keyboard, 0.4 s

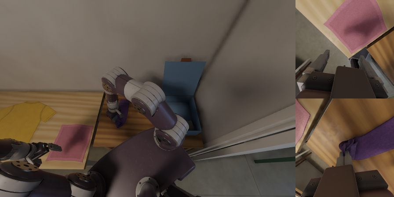R -248 810 318, -13 96 -24, 51 28 81, 5. L -537 690 66, 1 100 1, 80 -1 60, 94. Base. Head -33 58. Camera 872, 0 85 53, 100 0 0

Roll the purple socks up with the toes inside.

R> d19 f2 w30 k11 q14 j5 x1
